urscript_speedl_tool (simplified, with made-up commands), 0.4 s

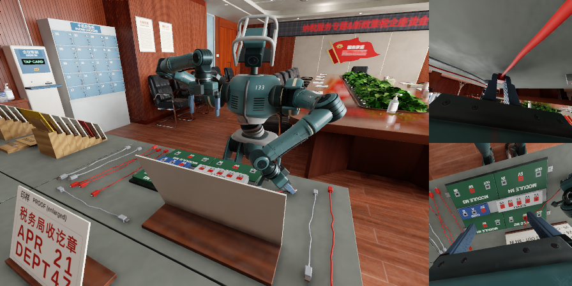R -45 208 842, 0 100 0, 89 0 -45, 110. L 301 490 688, 69 71 14, -19 0 98, 15. Base. Camera 512, 0 38 92, 100 1 0

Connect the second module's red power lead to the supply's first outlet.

right: speedl(in_tool([0.000, 0.000, 0.000, 0.00, 0.00, 0.00]), a=5)
right: rq_move(0)
left: speedl(in_tool([-0.067, 0.018, -0.143, 0.05, 0.83, -0.10]), a=5)
left: rq_move(255)
set_base([0.000, 0.000, 0.000])
